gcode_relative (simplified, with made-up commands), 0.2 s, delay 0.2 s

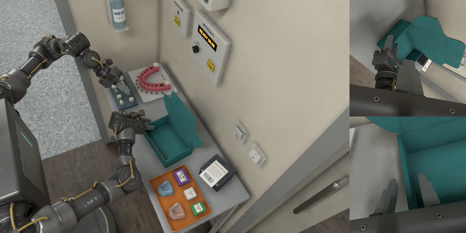R 623 141 65, 76 5 -64, 7 -100 0, 36. L 552 238 250, 54 -47 -69, 52 -45 72, 0. Base. Camera 354 -543 1122, 31 51 -80, 89 -45 5

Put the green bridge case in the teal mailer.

T1 G91 G1 X-3.2 Y-1.1 Z19.2
